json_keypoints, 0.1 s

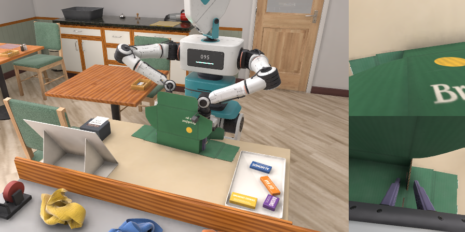R 392 -138 28, 39 -1 -92, -3 -100 0, 40. L 410 95 15, 0 0 -100, -2 -100 0, 2. Base. Camera 1638 511 845, -81 -38 -45, -42 91 -1
{"right": {"points": [345.0, -137.2, 138.6, 393.1, -108.1, 28.4, 391.5, -167.7, 28.1]}, "left": {"points": [410.6, 94.9, 134.9, 410.2, 83.8, 14.9, 410.7, 106.1, 14.9]}, "base": [0.0, 0.0, 0.000]}

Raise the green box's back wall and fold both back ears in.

{"right": {"points": [355.3, -135.3, 140.5, 397.1, -97.4, 29.7, 396.7, -161.9, 26.3]}, "left": {"points": [410.4, 94.5, 124.0, 410.4, 82.7, 4.0, 411.0, 106.2, 4.0]}, "base": [-0.1, -0.1, 0.000]}
